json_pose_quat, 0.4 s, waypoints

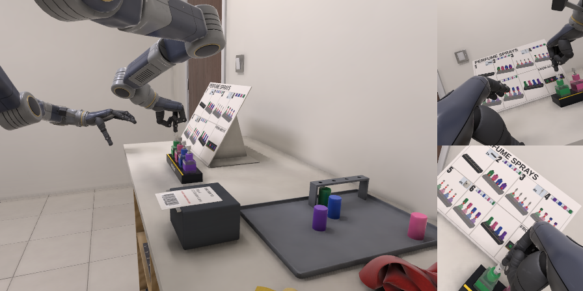R 594 -46 961, 33 -8 -94, 81 -49 33, 0, tips 21 44 80, 18 46 124, 6 44 74, -10 40 66, -22 39 60. L 604 199 929, 16 -73 -66, -57 48 -66, 96, tips 15 12 123, 21 -106 124, 4 -106 125, -13 -107 122, -28 -104 102. Base. Camera -263 -584 1149, 89 39 -24, 41 -91 1
{"right": {"position": [0.594, -0.046, 0.961], "rotation": [0.120, 0.853, 0.492, 0.124], "gripper": 0.000, "thumb": [0.021, 0.044, 0.080], "index": [0.018, 0.046, 0.124], "middle": [0.006, 0.044, 0.074], "ring": [-0.010, 0.040, 0.066], "little": [-0.022, 0.039, 0.060]}, "left": {"position": [0.604, 0.199, 0.929], "rotation": [0.055, 0.308, -0.858, 0.407], "gripper": 0.096, "thumb": [0.015, 0.012, 0.123], "index": [0.021, -0.106, 0.124], "middle": [0.004, -0.106, 0.125], "ring": [-0.013, -0.107, 0.122], "little": [-0.028, -0.104, 0.102]}, "base": [0.000, 0.000, 0.000]}

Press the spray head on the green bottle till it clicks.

{"right": {"position": [0.594, -0.046, 0.950], "rotation": [0.121, 0.853, 0.492, 0.126], "thumb": [0.022, 0.044, 0.081], "index": [0.018, 0.047, 0.125], "middle": [0.006, 0.044, 0.075]}, "left": {"position": [0.604, 0.200, 0.929], "rotation": [0.055, 0.308, -0.859, 0.406]}}
